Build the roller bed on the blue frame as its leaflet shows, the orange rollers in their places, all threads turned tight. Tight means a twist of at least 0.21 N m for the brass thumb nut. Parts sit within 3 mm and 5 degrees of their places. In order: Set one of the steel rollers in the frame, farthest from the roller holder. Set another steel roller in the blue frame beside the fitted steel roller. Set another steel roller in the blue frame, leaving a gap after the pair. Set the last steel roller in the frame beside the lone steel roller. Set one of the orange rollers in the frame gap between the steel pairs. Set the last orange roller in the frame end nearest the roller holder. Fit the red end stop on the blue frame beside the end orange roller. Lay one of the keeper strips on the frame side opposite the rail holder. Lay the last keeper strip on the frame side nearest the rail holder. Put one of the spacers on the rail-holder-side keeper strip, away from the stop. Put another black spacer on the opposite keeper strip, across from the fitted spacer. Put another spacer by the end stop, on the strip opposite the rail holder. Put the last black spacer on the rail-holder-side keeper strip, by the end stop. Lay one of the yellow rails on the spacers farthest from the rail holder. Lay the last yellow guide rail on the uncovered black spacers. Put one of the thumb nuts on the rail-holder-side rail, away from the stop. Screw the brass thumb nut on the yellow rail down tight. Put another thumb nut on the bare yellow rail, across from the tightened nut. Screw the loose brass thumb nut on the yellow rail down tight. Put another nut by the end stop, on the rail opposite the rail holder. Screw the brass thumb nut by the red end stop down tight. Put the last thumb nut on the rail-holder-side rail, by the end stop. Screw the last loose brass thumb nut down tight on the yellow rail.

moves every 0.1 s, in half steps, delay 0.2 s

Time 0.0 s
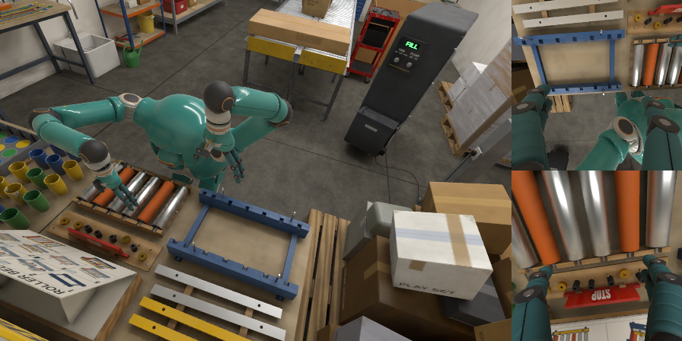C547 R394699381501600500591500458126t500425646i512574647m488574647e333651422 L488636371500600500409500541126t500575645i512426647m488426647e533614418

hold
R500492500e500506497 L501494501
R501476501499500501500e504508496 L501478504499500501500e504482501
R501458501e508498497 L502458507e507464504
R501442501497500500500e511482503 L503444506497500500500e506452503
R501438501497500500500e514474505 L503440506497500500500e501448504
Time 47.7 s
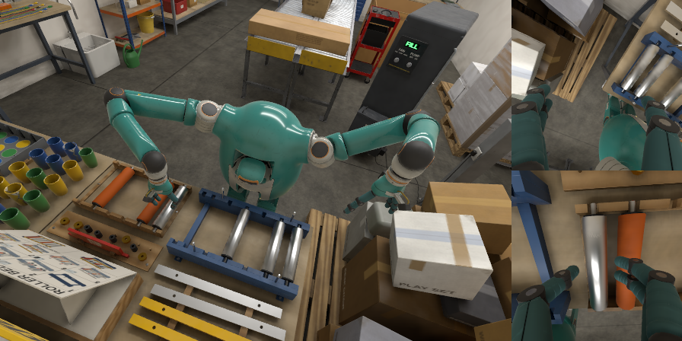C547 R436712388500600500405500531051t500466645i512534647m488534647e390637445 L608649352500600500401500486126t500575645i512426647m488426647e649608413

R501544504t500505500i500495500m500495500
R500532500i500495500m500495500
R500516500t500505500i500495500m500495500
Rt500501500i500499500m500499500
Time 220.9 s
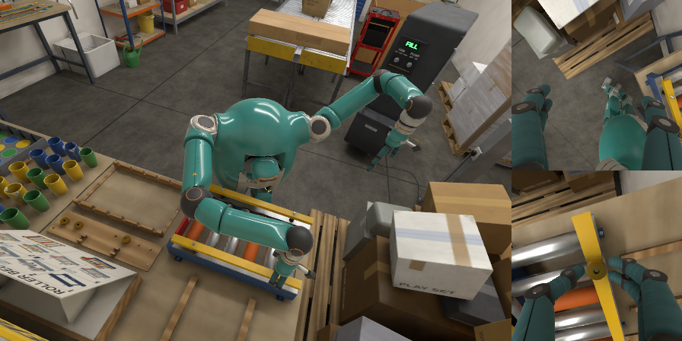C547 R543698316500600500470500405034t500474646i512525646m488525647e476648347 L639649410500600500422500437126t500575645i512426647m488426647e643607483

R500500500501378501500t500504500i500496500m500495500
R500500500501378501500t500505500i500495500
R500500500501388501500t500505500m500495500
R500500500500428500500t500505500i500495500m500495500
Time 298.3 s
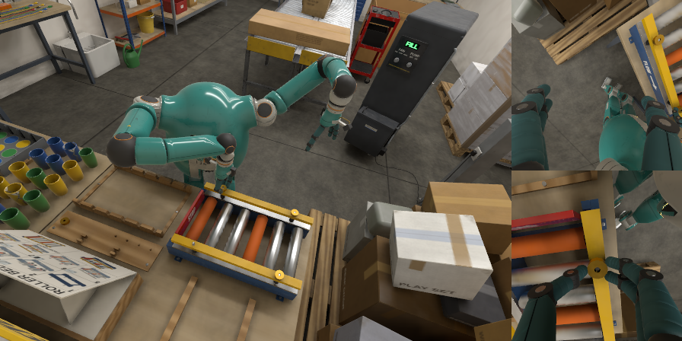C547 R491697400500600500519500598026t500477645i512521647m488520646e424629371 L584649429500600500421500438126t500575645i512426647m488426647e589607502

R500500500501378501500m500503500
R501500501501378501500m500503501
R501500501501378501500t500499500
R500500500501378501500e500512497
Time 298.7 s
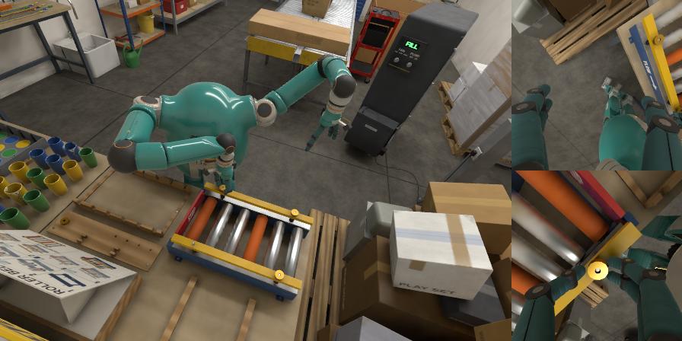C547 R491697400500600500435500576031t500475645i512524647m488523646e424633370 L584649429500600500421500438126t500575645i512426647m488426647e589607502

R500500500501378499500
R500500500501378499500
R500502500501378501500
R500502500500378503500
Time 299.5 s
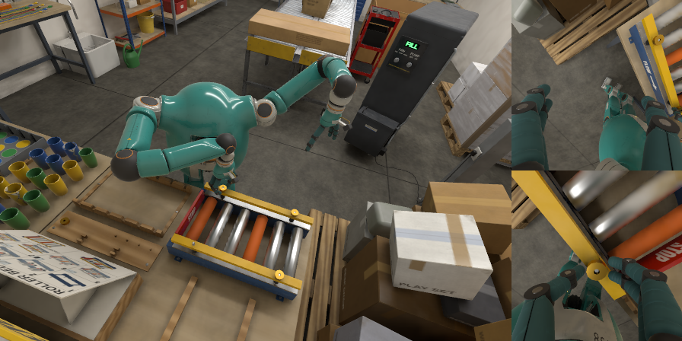C547 R491697400500600500439500421033t500474645i512525647m488525647e424640369 L584649429500600500421500438126t500575645i512426647m488426647e589607502

R499500501501380501500
R500500500501378501500
R500500500501378501500
R500500500501380501500
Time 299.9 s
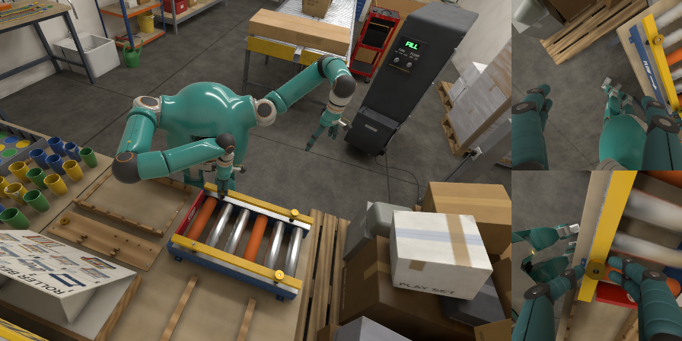C547 R491697400500600500524500403033t500474645i512525647m488525647e424643369 L584649429500600500421500438126t500575645i512426647m488426647e589607502

R500500500501380501500
R500500500501380501500i500499500m500499500
R500500500501378501500t500504500i500495500m500495500e500504500
R500500500501380501500
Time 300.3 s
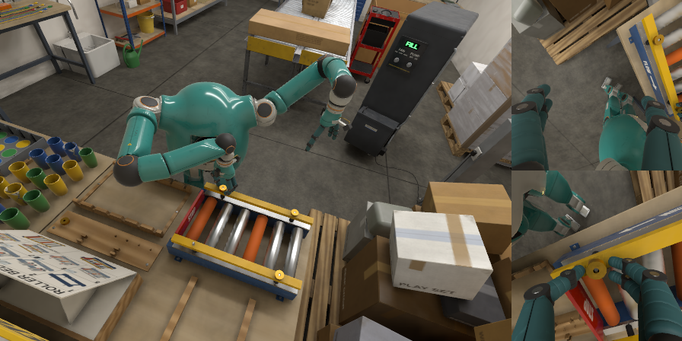C547 R491697400500600500591500458033t500474645i512525647m488525647e425645368 L584649429500600500421500438126t500575645i512426647m488426647e589607502

R500500500500410500500i500495500m500495500
R501502501500458500500t500504500i500495500m500495500
Rt500504500
Rt500506498i500495498m500496498
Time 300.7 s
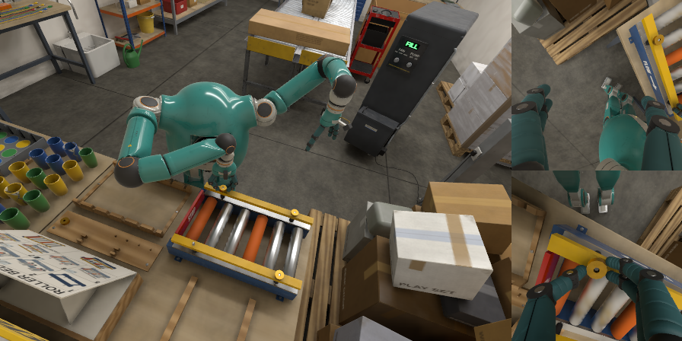C547 R491697400500600500596500529025t500478645i512520647m488520647e425646368 L584649429500600500421500438126t500575645i512426647m488426647e589607502

Rt500517493i500487495m500488495
R500500500500530500500t500525488i500481492m500482492
R500500500499578499500t500523490i500483493m500484494
R501498499499612499500t500523490i500483493m500484494
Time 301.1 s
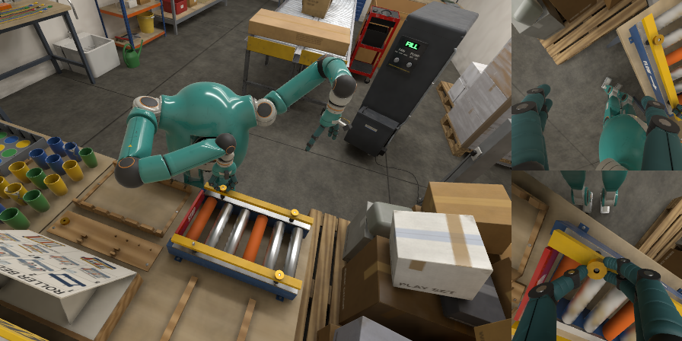C547 R491697400500600500597500522019t500480644i512516646m488516645e425646368 L584649429500600500421500438126t500575645i512426647m488426647e589607502

R503498500499620499500
R501498499499620499500t500522490m500485494
R501498499499622499500i500484494
R501498499499622499500t500521491m500486495e497482500
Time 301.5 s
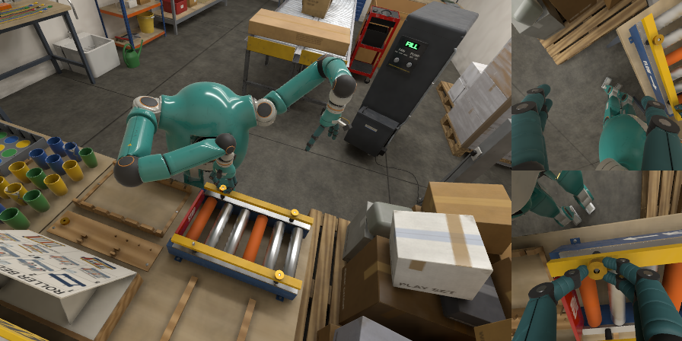C547 R491697401500600500581500442018t500480644i512516646m488515645e424645369 L584649429500600500421500438126t500575645i512426647m488426647e589607502

R501498499499622499500
R501498499499622499500i500485494
R501498499499622499500
R501498499499622499500
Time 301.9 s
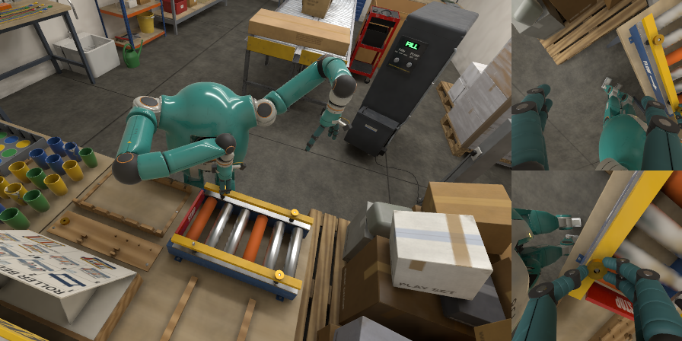C547 R491697401500600500506500400018t500480644i512516646m488516646e424642369 L584649429500600500421500438126t500575645i512426647m488426647e589607502

R501498499499622499500
R501498499499622499500t500520492m500486495
R501498499499622499500t500519492i500486494
R500498497499622499500m500487495e499478504
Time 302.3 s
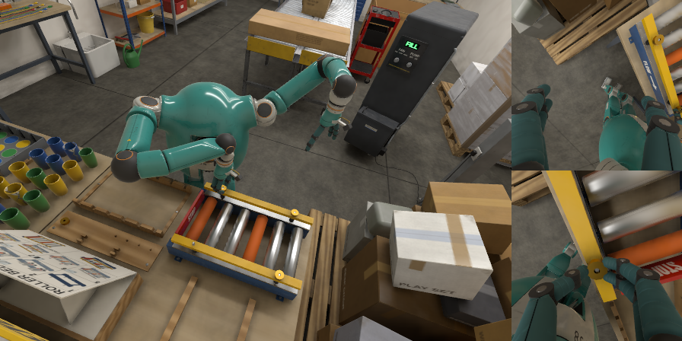C547 R491697401500600500426500433018t500481644i512516646m488516646e424640369 L584649429500600500421500438126t500575645i512426647m488426647e589607502

R500498497499622499500
R500498497499622499500t500518493
R500498497499620499500
R500498497500622500500
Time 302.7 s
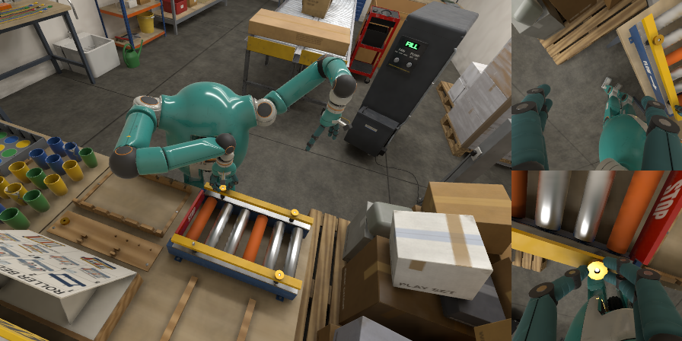C547 R491697401500600500401500515018t500481644i512516646m488516646e424636369 L584649429500600500421500438126t500575645i512426647m488426647e589607502

R500498497500622500500
R500498497497622500500
R499498499497622500500
R499498499499624499500t500516493i500486495m500487495e500474506
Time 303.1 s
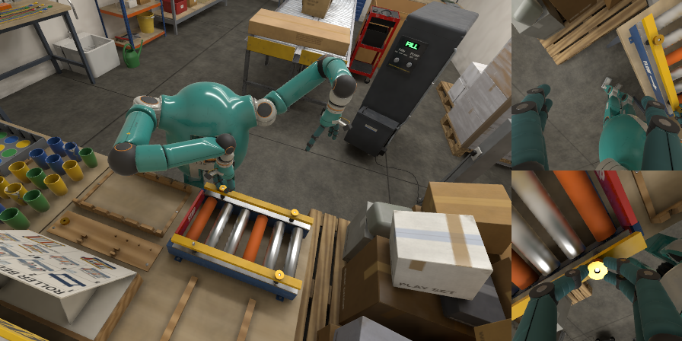C547 R491697401500600500449500586018t500481645i512517646m488516646e424633370 L584649429500600500421500438126t500575645i512426647m488426647e589607502

R499498499499622499500t500516494i500487495m500488496
R500498500499622499500t500508497i500494498m500494498
R500498500499620499500t500499500i500501500m500500501
R500498500500558500500t500499500i500502500m500502500
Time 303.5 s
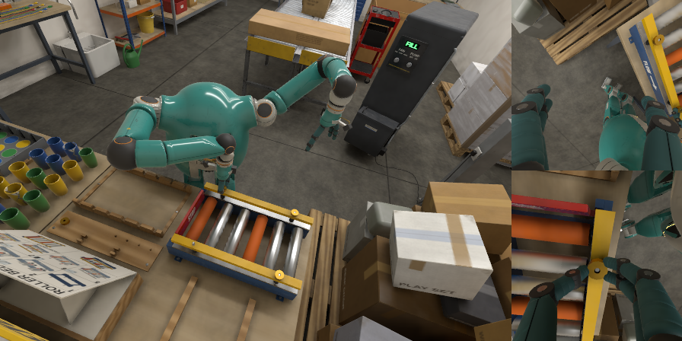C547 R491697401500600500536500593019t500480645i512517646m488516646e424628371 L584649429500600500421500438126t500575645i512426647m488426647e589607502

R500498500501466501500t500498500i500503500m500503500
R500500500501402501500t500497500i500503500m500504500
R500500500501380501500t500495500i500505500m500506500
R500500500501378501500t500495500m500506500
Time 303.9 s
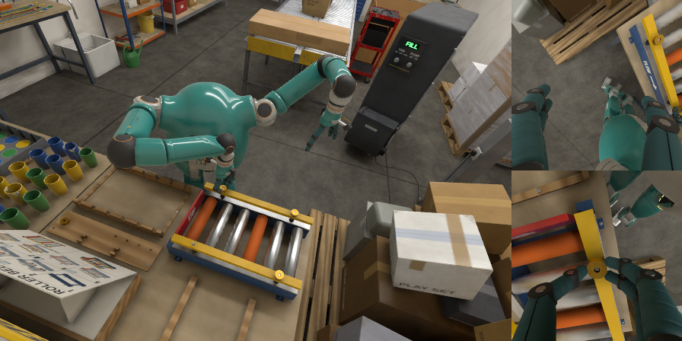C547 R491697400500600500530500595025t500477645i512520646m488520647e424629371 L584649429500600500421500438126t500575645i512426647m488426647e589607502

R500500500501378501500t500498500m500504500e500514497
R500500500501378501500i500502500
R500500500500378500500
R500502500501378501500
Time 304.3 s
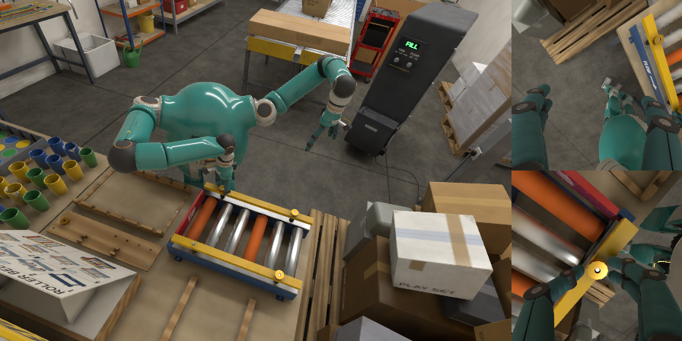C547 R491697400500600500444500583034t500474645i512524647m488525647e424632370 L584649429500600500421500438126t500575645i512426647m488426647e589607502

R500500500501380501500
R501500501501380501500
R501500501500378500500
R500500500500378500500e499510499
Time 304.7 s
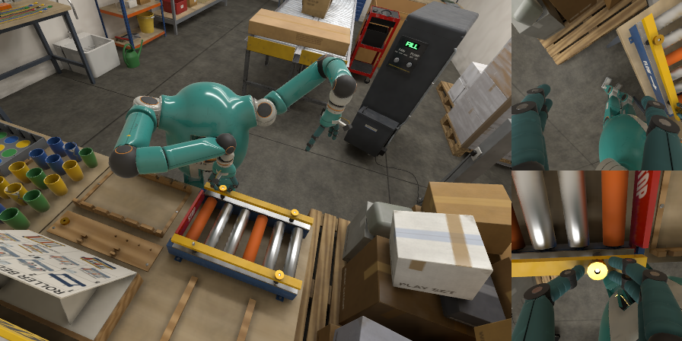C547 R491697400500600500400500509034t500474645i512525647m488525647e424637369 L584649429500600500421500438126t500575645i512426647m488426647e589607502

R499500499501378501500
R500500500501380501500
R500500500501378501500
R500500500501378501500
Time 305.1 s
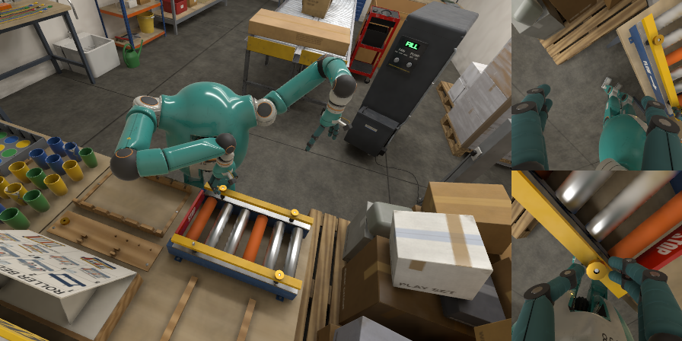C547 R491697400500600500431500428034t500474645i512525647m488525647e424639369 L584649429500600500421500438126t500575645i512426647m488426647e589607502

R500500500501378501500
R501500501501378501500
R500500500501380501500
R500500500501380501500e499504499
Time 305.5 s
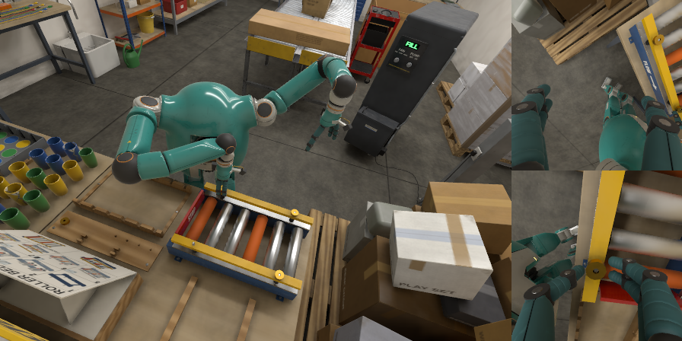C547 R491697400500600500513500401034t500474645i512525647m488525647e424643369 L584649429500600500421500438126t500575645i512426647m488426647e589607502

R500500500501380501500i500499500m500499500
R500500500500378500500t500504500i500495500m500495500
R500500500503378500500
R500500500501378501500t500504500i500495500m500495500
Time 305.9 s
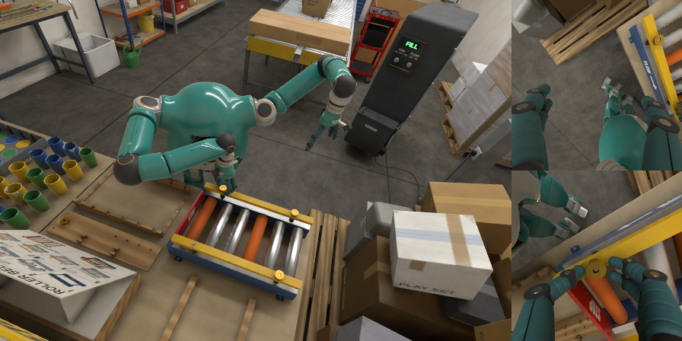C547 R491697400500600500585500447032t500475645i512524647m488524647e425644369 L584649429500600500421500438126t500575645i512426647m488426647e589607502

R500500500501380501500t500499500i500495500m500495500
R500500500500440500500i500495500m500495500
R500500500500536500500i500495500m500495500
R500500500499600499500i500499500m500495500
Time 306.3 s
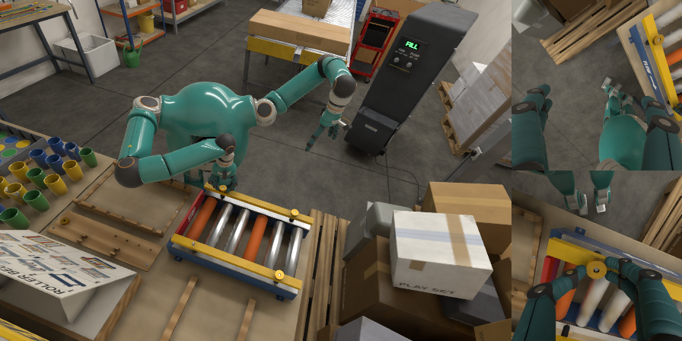C547 R491697400500600500599500517025t500476645i512518647m488518647e425646368 L584649429500600500421500438126t500575645i512426647m488426647e589607502

R500500500499620499500i500499500m500499500
R499500499499622499500t500513496i500490496m500491496e497484500
R499500499500622500500t500525490i500481492m500482491
R499500501500622500500t500530485i500477489m500475488
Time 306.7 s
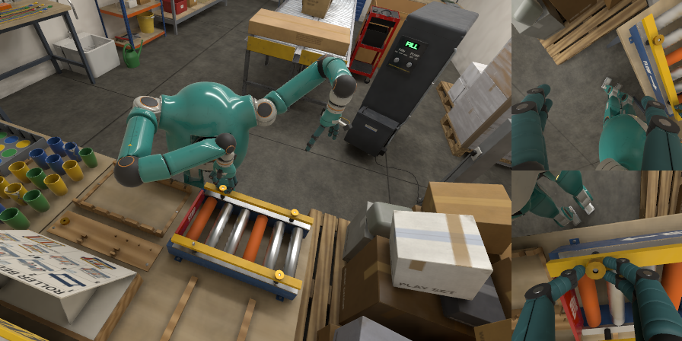C547 R491697400500600500581500441022t500476645i512516647m488516647e424644368 L584649429500600500421500438126t500575645i512426647m488426647e589607502

R500498500499624499500t500524489i500481491m500480491
R500498500499622499500i500480492
R500498500499624499500
R500498500499622499500
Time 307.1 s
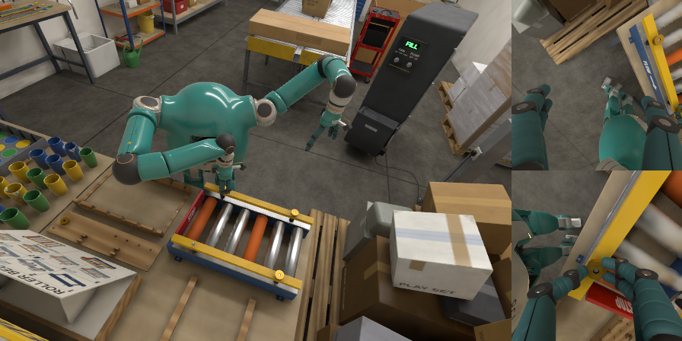C547 R491698400500600500504500400018t500479644i512514646m488515646e424642369 L584649429500600500421500438126t500575645i512426647m488426647e589607502

R500498500499622499500
R503498500499622499500e500480503
R503498500499624499500
R503498500499622499500t500525489i500479490m500479491
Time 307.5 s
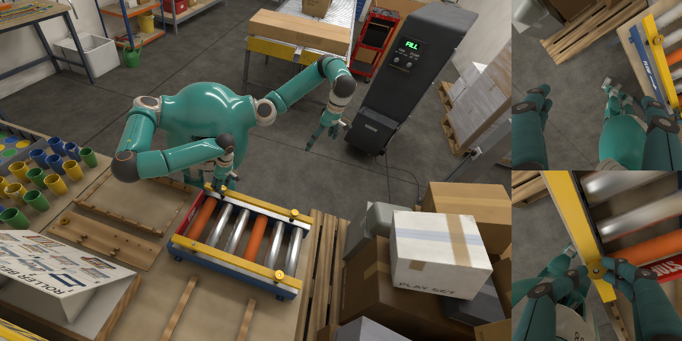C547 R491698400500600500425500434018t500480644i512514646m488515646e424639369 L584649429500600500421500438126t500575645i512426647m488426647e589607502

R501498499500622497500t500527487i500477489m500476490
R501498499500622497500
R501498499499622499500m500476489
R501498499499624499500e501476504
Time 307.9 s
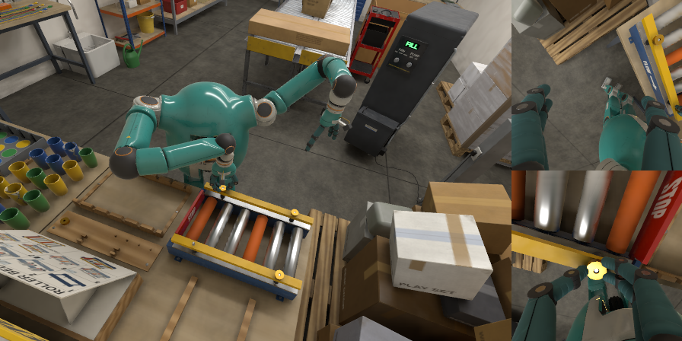C547 R490698401500600500402500517018t500480644i512514646m488515646e423636369 L584649429500600500421500438126t500575645i512426647m488426647e589607502

R503498497499624499500
R503498497499622499500
R503498497499622499500
R501498496499616499500
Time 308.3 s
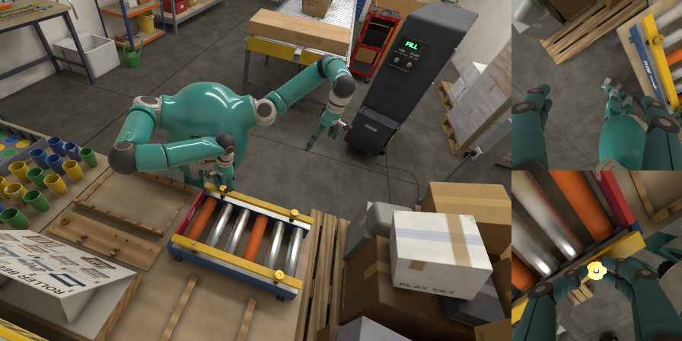C547 R491698401500600500452500588018t500480644i512514646m488515646e424632370 L584649429500600500421500438126t500575645i512426647m488426647e589607502

R501498496499606499500
R501498496497594500500
R501498496497584500500
R501498496497576500500
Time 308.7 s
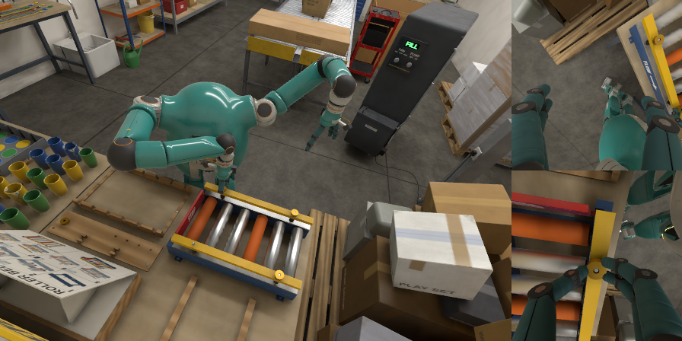C547 R491698401500600501527499596018t500480644i512514646m488515646e424629371 L584649429500600500421500438126t500575645i512426647m488426647e589607502

R500498497499568499500
R500498497499548499500
R501498496497524500500
R500500500500488500500
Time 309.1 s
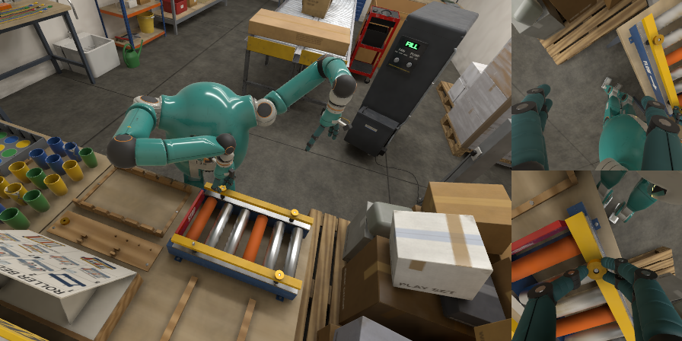C547 R491698401500600501567499574017t500480644i512514646m488515646e424627371 L584649429500600500421500438126t500575645i512426647m488426647e589607502

hold
hold
hold
hold
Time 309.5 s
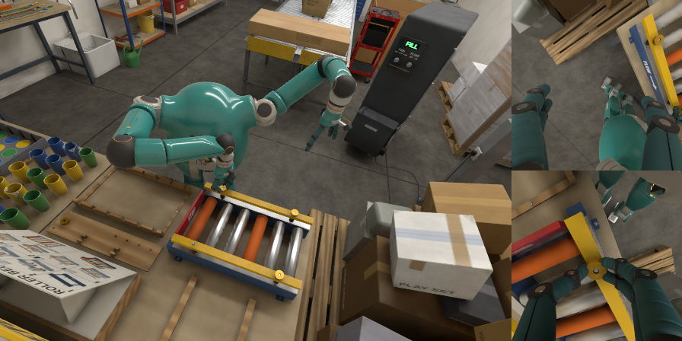C547 R491698401501600501563499577017t500480644i512514646m488515646e423628371 L584649429500600500421500438126t500575645i512426647m488426647e589607502

Rt500516494i500487495m500487495
Rt500502500i500499500m500499500
Rt500499500i500501500m500501500
Rt500498500i500502500m500502500
Rt500497499i500503499m500503499
Rt500494500i500509500m500509500
Rt500493501i500512500m500511500
Rt500496501m500509500
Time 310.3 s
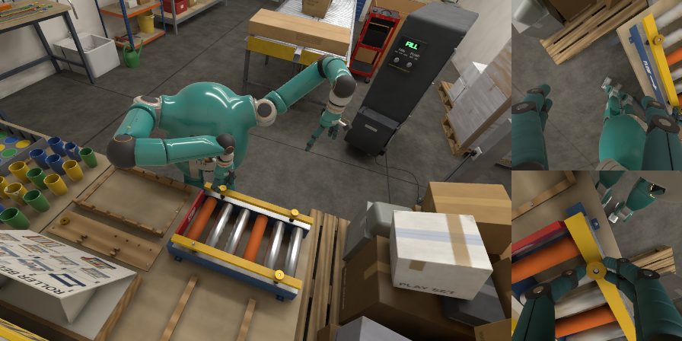C547 R491698401500600501564499577026t500475644i512518646m488519646e424628371 L584649429500600500421500438126t500575645i512426647m488426647e589607502

Rt500500501i500504500m500503500
Rt500502500
hold
Rt500501500
hold
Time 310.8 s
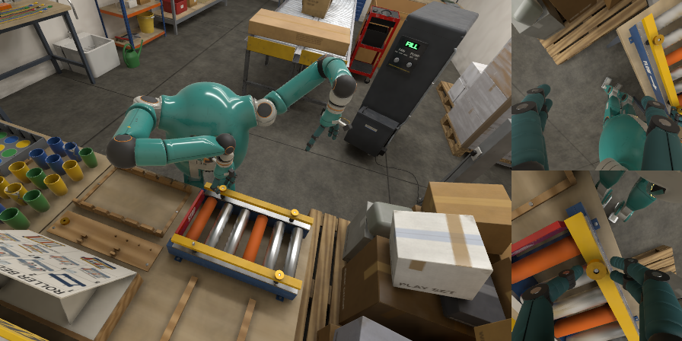C547 R491698401500600501564499577036t500473645i512527646m488526646e424628371 L584649429500600500421500438126t500575645i512426647m488426647e589607502

hold
R499472499
R493446496t500499500
R463444478500494500500
R427460457501488501500
R399478441501482501500
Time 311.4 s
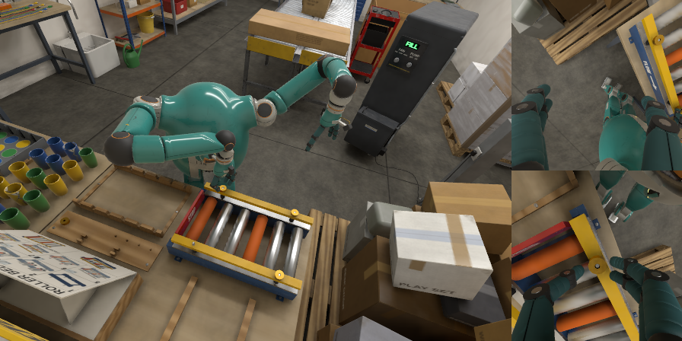C547 R489690400501600501563499578037t500473645i512527646m488526646e419623372 L584649429500600500421500438126t500575645i512426647m488426647e589607502

R389494434500480500500
R389500434500480500500
R386498434500480500500
R385498438500480500500
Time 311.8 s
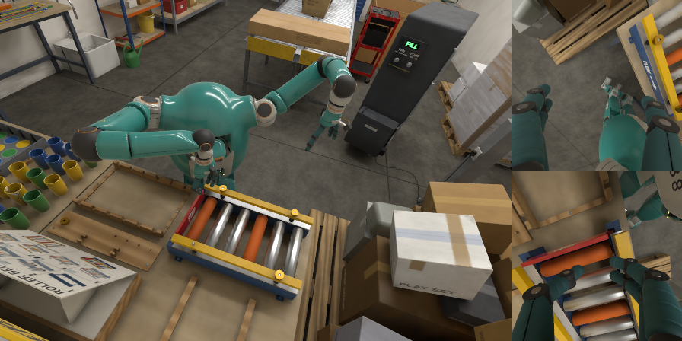C547 R468687387501600501553499585037t500472645i512527646m488526646e392626374 L584649429500600500421500438126t500575645i512426647m488426647e589607502

R383500440499480501500
R380502445500478503500e396504564
R378500454500478500500
R375498462500480500500
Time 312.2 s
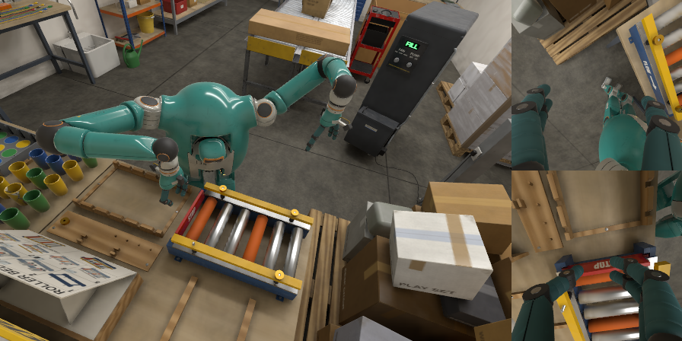C547 R443687374500600500540500592037t500472645i512527646m488526646e367628385 L584649429500600500421500438126t500575645i512426647m488426647e589607502

R372500471499480501500
R371500478499478501500
R370500485500478500500
R368500495500478500500
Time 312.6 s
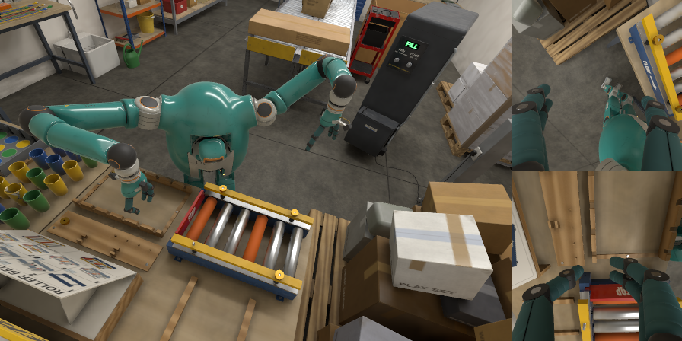C547 R416686366500600500525500597037t500472645i512527646m488526646e348629404 L584649429500600500421500438126t500575645i512426647m488426647e589607502

R371500503500478500500
R370500510500478500500
R370500513499478501500
R369500515499480501500
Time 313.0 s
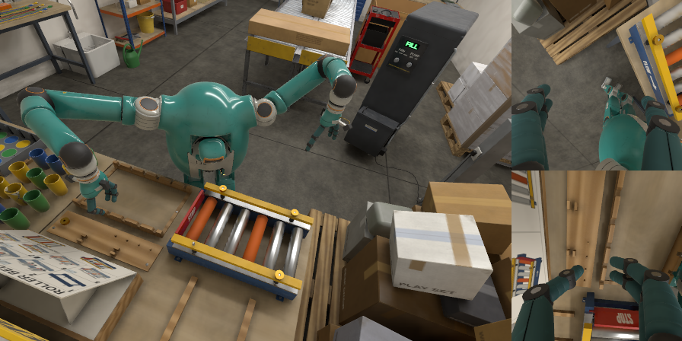C547 R388686365501600500510500600037t500472645i512527646m488526646e339626424 L584649429500600500421500438126t500575645i512426647m488426647e589607502

R372504517501480501500e490494568
R376512516500476500500
R384526513500474500500
R408550511499482501500
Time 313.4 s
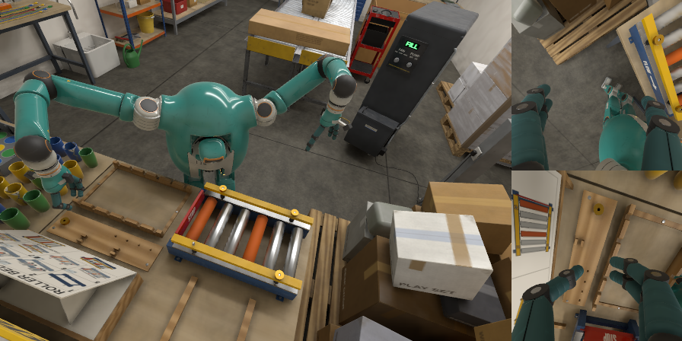C547 R359687369500600501494499600037t500472645i512527646m488526646e336624440 L584649429500600500421500438126t500575645i512426647m488426647e589607502

R439574508499490501500
R469588503500494503500
R489592500
R497580500500496500500
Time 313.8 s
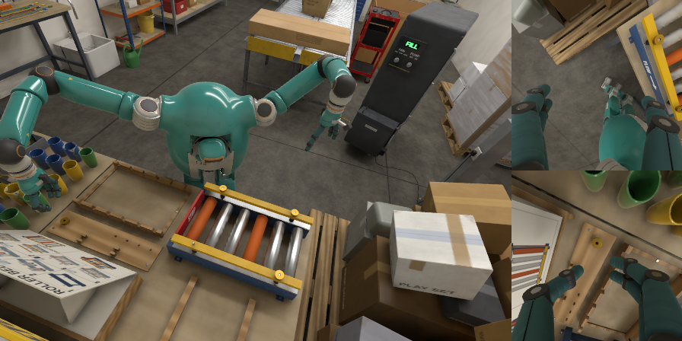C547 R342699371500600500483500599037t500472645i512527646m488526646e336624442 L584649429500600500421500438126t500575645i512426647m488426647e589607502

R500556500
R500528500
hold
hold
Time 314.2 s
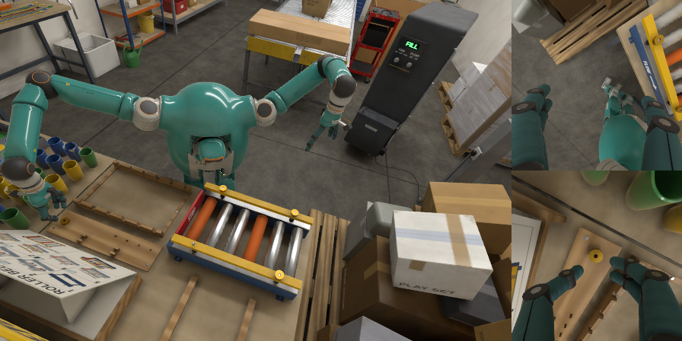C547 R341714371500600501481500598037t500472645i512527646m488526646e336625438 L584649429500600500421500438126t500575645i512426647m488426647e589607502

hold
hold
R500518497
R499538496499498501500
R500548497
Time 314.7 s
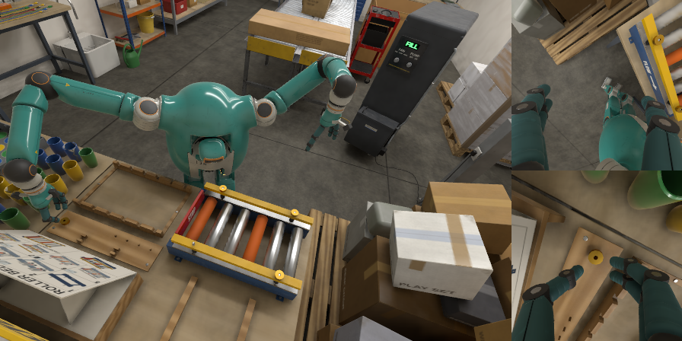C547 R341714371500600500481500598037t500472645i512527646m488526646e336625437 L584649429500600500421500438126t500575645i512426647m488426647e589607502

R500546500t500504500i500496500m500496500
R500536500t500512500i500488500m500489500
R500526500t500503500i500498500m500498500
R500514500t500502500i500498500m500498500
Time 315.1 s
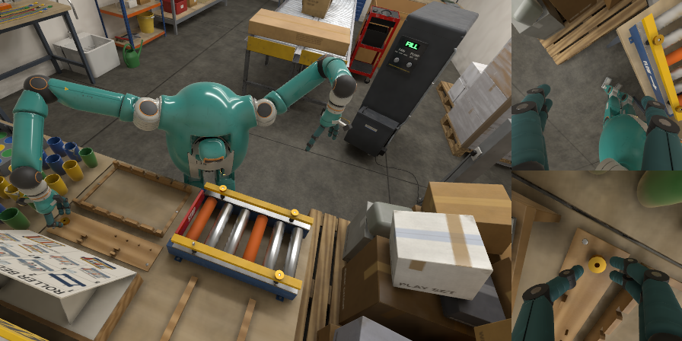C547 R341724370500600500480500598034t500474645i512525646m488525647e336627433 L584649429500600500421500438126t500575645i512426647m488426647e589607502

Rt500501500i500498500m500499500
Rt500505499i500496499m500496499
Rt500508498i500493499m500493499
Rt500501500i500499500m500499500
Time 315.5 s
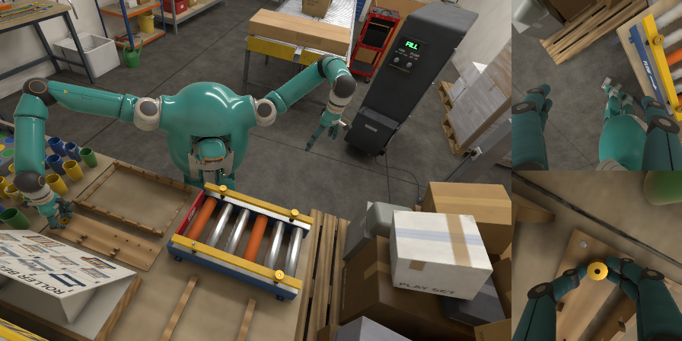C547 R341727370500600500480500598025t500478646i512520647m488521647e336628432 L584649429500600500421500438126t500575645i512426647m488426647e589607502

Rt500503499i500498499m500497499
R500496500t500506498i500496499m500495498
R500472500t500509497i500494498m500493498
R500442500
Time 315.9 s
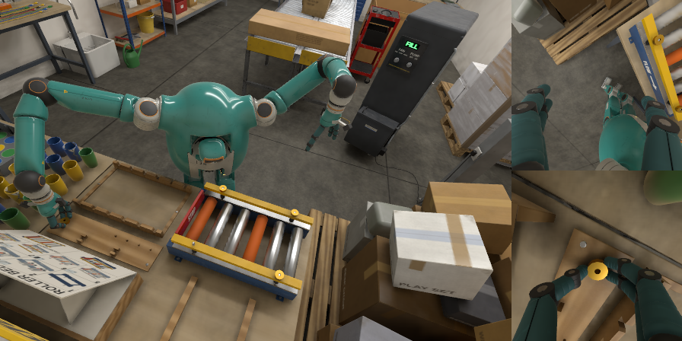C547 R341727370500600500480500598022t500480645i512518646m488520647e336628432 L584649429500600500421500438126t500575645i512426647m488426647e589607502

R501414499e498488537
R507400498m500493498
R520396494
R534400491501496499500
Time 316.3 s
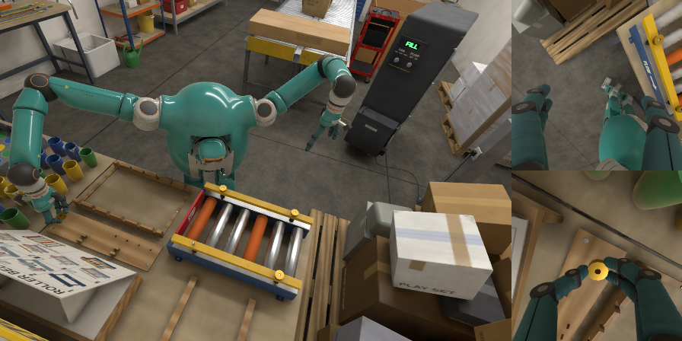C547 R341713370499600499480500598021t500481645i512518646m488519646e336625439 L584649429500600500421500438126t500575645i512426647m488426647e589607502

R551416488500476500500
R562436485500452500500
R573456482500424500500
R582470479500404500500
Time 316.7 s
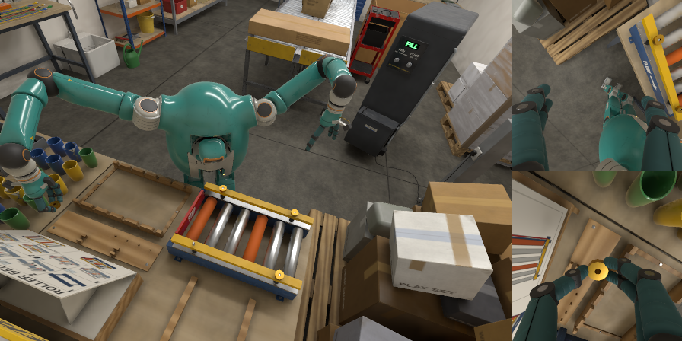C547 R350693368499600499468501595021t500481645i512518646m488519646e336624440 L584649429500600500421500438126t500575645i512426647m488426647e589607502

R596484473500396500500
R610492470500394500500
R618498470501394499500
R623500468500394500500
